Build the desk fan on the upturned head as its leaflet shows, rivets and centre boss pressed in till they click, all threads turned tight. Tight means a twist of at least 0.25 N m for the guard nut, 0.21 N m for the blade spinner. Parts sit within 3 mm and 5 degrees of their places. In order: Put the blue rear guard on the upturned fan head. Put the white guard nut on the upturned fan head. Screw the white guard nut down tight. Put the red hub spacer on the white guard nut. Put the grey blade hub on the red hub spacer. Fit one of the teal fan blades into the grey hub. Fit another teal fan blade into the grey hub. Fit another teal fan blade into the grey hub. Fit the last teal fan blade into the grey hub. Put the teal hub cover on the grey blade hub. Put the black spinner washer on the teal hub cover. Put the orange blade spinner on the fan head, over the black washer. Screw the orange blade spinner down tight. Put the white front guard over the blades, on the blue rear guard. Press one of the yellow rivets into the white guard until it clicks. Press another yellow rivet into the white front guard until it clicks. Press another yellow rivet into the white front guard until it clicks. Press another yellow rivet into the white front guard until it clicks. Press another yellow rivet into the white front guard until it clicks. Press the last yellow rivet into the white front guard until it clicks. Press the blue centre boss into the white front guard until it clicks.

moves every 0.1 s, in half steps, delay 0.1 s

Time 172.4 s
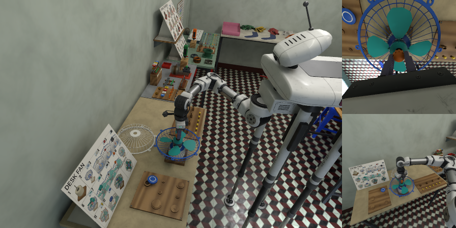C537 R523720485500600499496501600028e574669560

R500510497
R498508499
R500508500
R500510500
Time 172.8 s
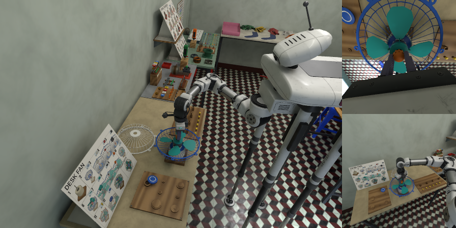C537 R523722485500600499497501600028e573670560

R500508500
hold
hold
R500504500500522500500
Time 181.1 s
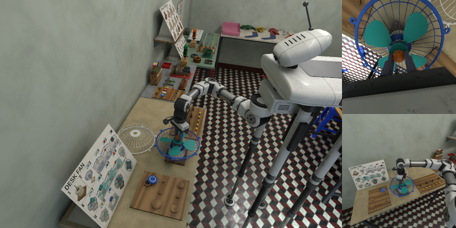C537 R523723485500600499448501585028e572678560

R501500498500608500500
R501500498501610498500
R501500498500608497500
R501500498498608499500
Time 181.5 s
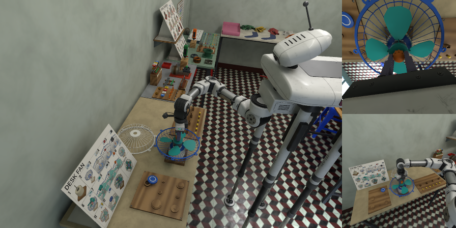C537 R523723485500600499512501599028e573675560

R500500500501610498500e502492501
R500500500501610498500
R500500500500610500500
R502500501501610498500
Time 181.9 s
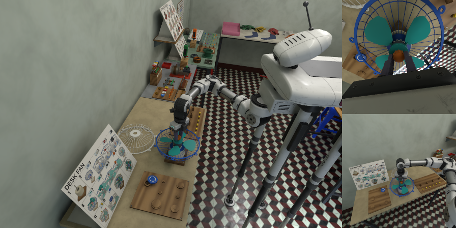C537 R523723485500600499579501562028e573673560

R502500501500608497500
R502500501500608497500
R502500501500610497500
R503500500501610498500
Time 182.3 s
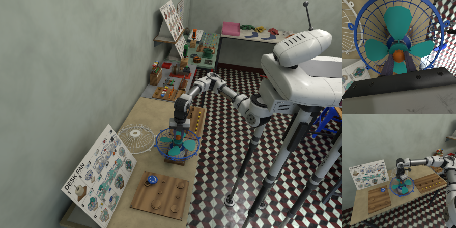C537 R523723485499600498598500478028e574667560

R503500500500610497500
R503500500500608497500
R504500501501608496500
R504500501500610497500
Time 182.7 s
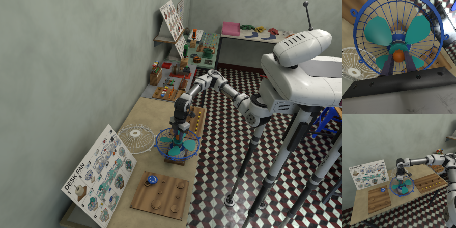C537 R523723485499600499553500415028e575662559

R504500501500610497500
R503498500500608497500
R503498500500608497500
R503498500500610497500e504478495
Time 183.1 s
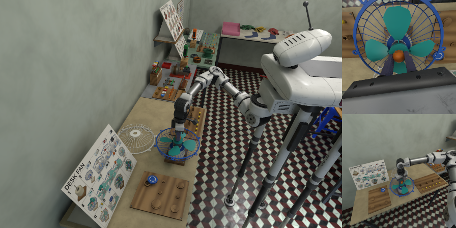C537 R523723485499600499477499403028e576656558

R503498500500610497500
R503498500500610497500e503488497
R503498500500608497500e499506502
R503498500500608497500
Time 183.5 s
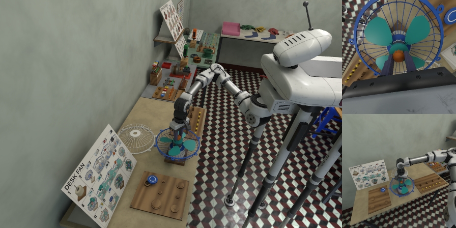C537 R523723485499600499414499448028e576654557

R503498500500610497500
R503498500500598497500
R503498500500556497500
hold
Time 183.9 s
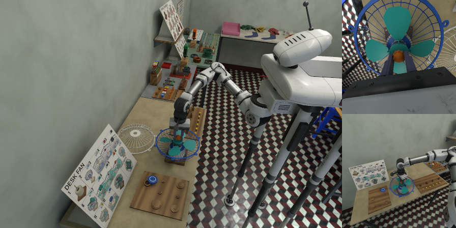C537 R523723485499600499401499517028e577649556

R503498500498502499500
hold
hold
R500500500500500500500
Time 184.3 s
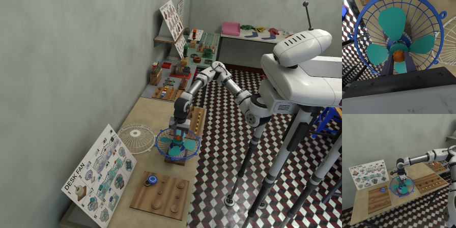C537 R523723485499600499402499520028e577649556

hold
hold
hold
R500500500500500500510
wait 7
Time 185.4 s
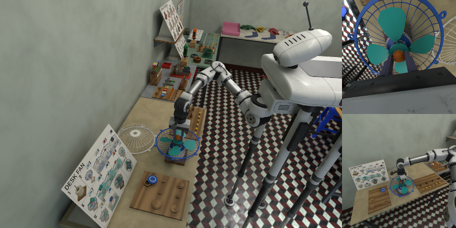C537 R523723485499600499402499520038e577649556

R500500500500492500500
R503498500500450500500
R503498500500408500500
R500500500500386500500
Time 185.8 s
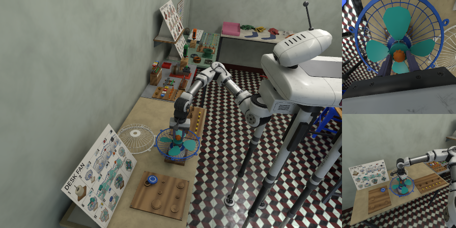C537 R523723485500600499401499487038e577652557

R498500499500380500500
R500500500500380500500
R500500500499380502500e494538508
R500500500499380502500
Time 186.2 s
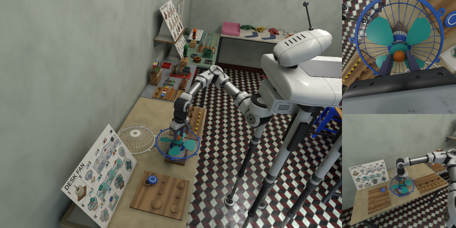C537 R523723485500600499437499422038e576657558

R500502500499380502500
R498500499500380503500
R500500500500380503500
R501500498500380500500
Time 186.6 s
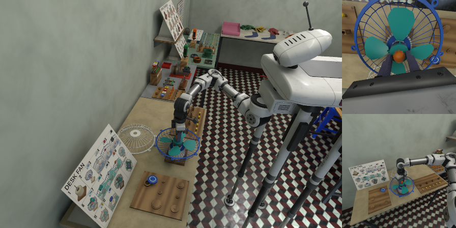C537 R523723485500600499529499404038e575664559

R500502500500382500500
R500500500499382502500
R500500500499380502500e497528503
R500500500499380502500
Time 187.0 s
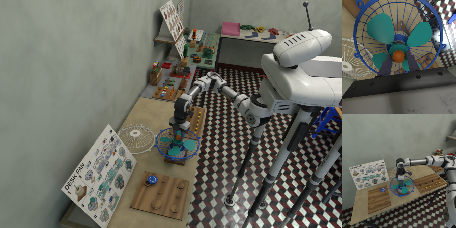C537 R523723485500600499592500460038e574670560

R500502500500380500500
R500500500500380500500
R500500500499380502500
R500500500499380502500
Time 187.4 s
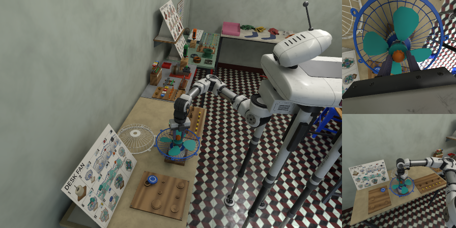C537 R523723485500600498590501544038e573674560

R500500500500380503500
R500500500502380501500
R500502500500382500500
R500502500500382500500e497524500
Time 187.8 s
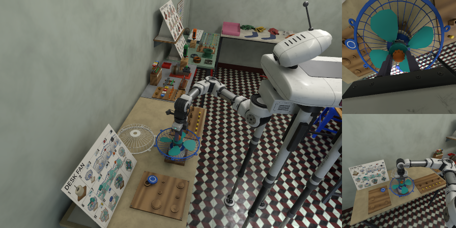C537 R523723485500600499525501597038e572677560

R500500500499380502500
R500500500499380502500
R500500500500388500500
R500500500500428500500
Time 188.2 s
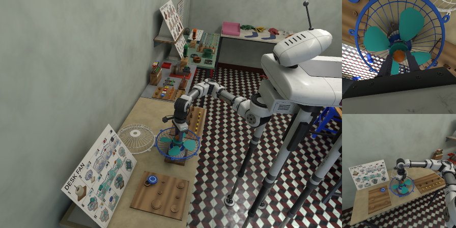C537 R523723485500600499444501583038e572680560

R500500500500472500500
R500500500
hold
R500500500500500500462
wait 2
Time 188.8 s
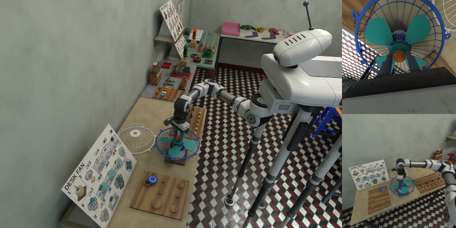C537 R523723485500600499434501575038e572680560

hold
hold
hold
R501500498500508500500
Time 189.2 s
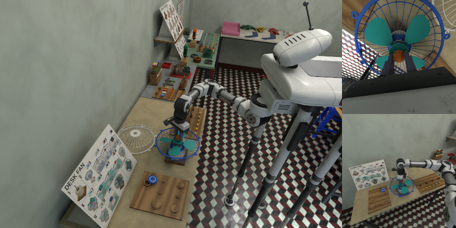C537 R523723485500600499434501575028e572680560

R501500498500546500500
R501500498501586498500
R501500498501606498500
R501500498501610498500
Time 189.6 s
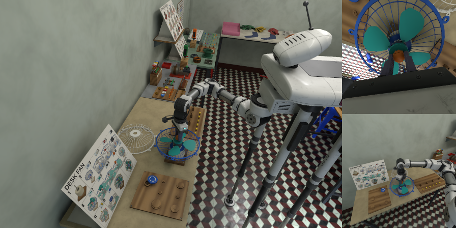C537 R523723485500600499479501598028e572678560

R501500498500612500500
R501500498500612500500e503494503
R501500498501612498500
R501500498500610497500
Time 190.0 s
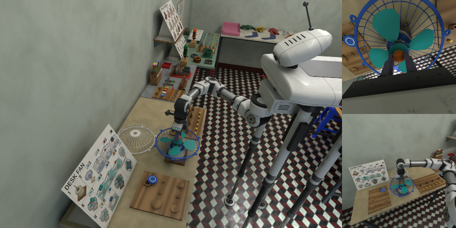C537 R523723485499600499547501588028e573677560

R501500498500610497500
R502500501501612498500
R502500501501612498500
R502500501501612498500
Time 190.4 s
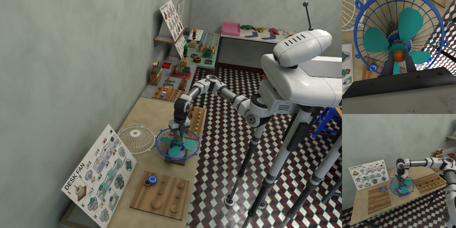C537 R523723485500600499596501527028e573674560

R503500500501612498500
R503500500500610497500e501486498
R503500500500610497500
R503500500500612497500
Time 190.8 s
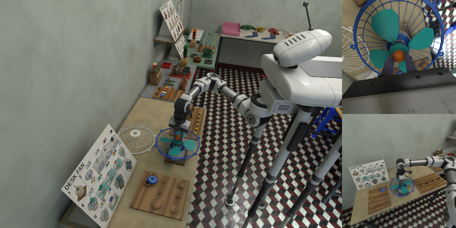C537 R523723485499600499586500450028e574670560

R503500500500612497500
R503500500500610497500
R503500500500610497500
R503500500498612496500e503482497
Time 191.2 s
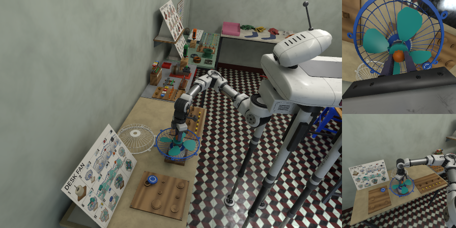C537 R523724485499600499514499401028e575664559

R503498500498612496500
R503498500500612497500
R503498500500610497500
R503498500500610497500
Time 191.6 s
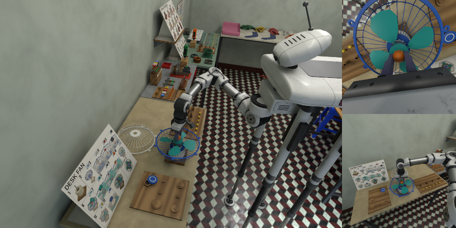C537 R523724485499600499446499416028e575660559

R503498500500612497500e504476495
R503498500501612498500
R503498500501610498500
R503498500501604498500
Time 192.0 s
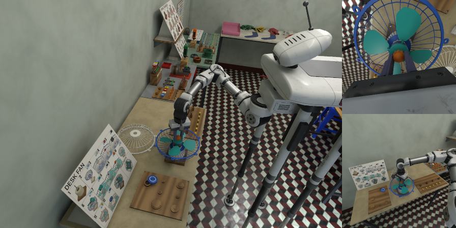C537 R523724485499600499400499490028e576653557

R503498500500566497500
R503498500500526497500
hold
hold
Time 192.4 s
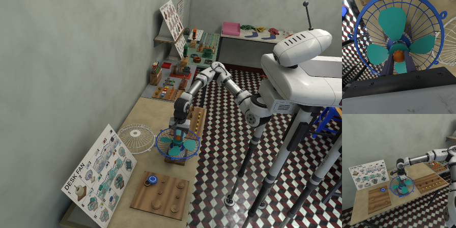C537 R523724485499600499402500520028e577650556

R503498500501498498511
hold
hold
hold
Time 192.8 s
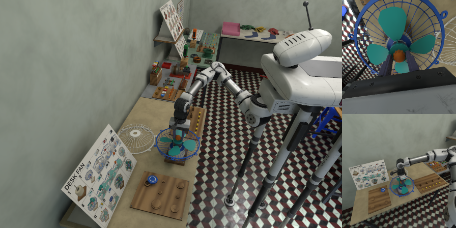C537 R523723485500600499402500520039e577650556

R498500499500492500500
R498500499500452500500
R500500500500408500500
R500500500499386502500e495540512
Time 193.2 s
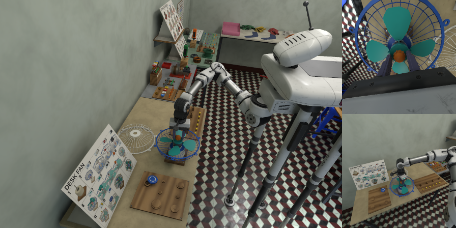C537 R523723485500600499401500487039e576652557

R500500500499380502500
R500502500500380500500
R500500500500380500500
R500500500499380502500
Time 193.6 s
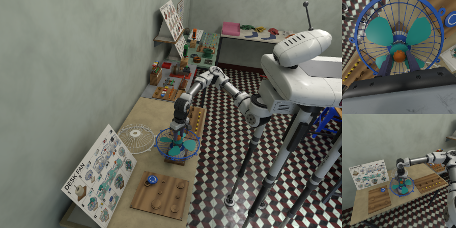C537 R523723485500600499446499416039e575660559

R500500500499380502500
R500500500499380502500
R500502500500380500500
R500502500499380502500e496530505
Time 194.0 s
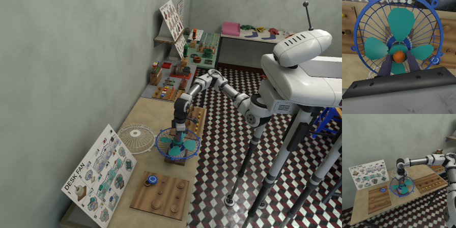C537 R523723485500600498519498402039e575664559

R500500500499380502500
R500500500499382502500
R500500500500382503500
R498500499500380503500
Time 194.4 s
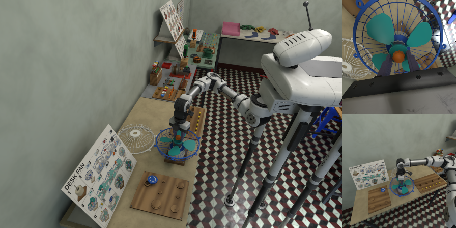C537 R523724485500600498587499450039e574669560

R500500500500380500500e494522498
R500500500500380500500
R500502500500380500500
R500500500499380502500
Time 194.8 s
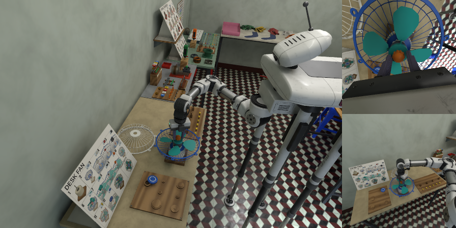C537 R523724485500600499594500534039e573673560

R500500500499380502500
R500500500499380502500
R500500500500380500500
R500500500502380501500
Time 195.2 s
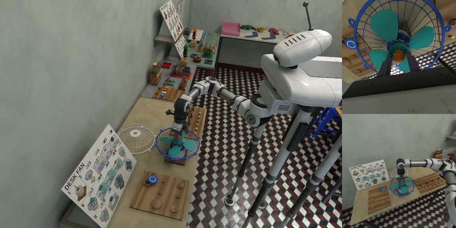C537 R523724485500600498524501597039e573677560

R500502500500380503500
R500502500499380502500e497518497
R500500500500390500500
R500500500500430500500
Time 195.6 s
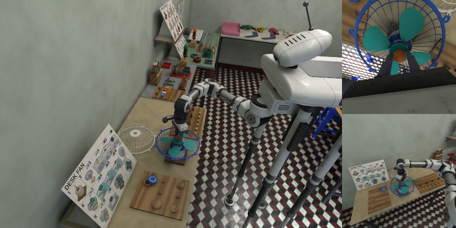C537 R523724485500600499444501583039e572680560

R500500500500472500500
hold
hold
R500500500500500500461
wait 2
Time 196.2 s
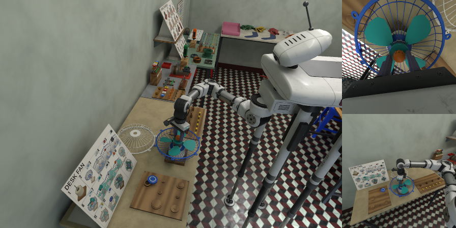C537 R523724485500600499433501575039e572680560

hold
hold
hold
R501500498500508500500
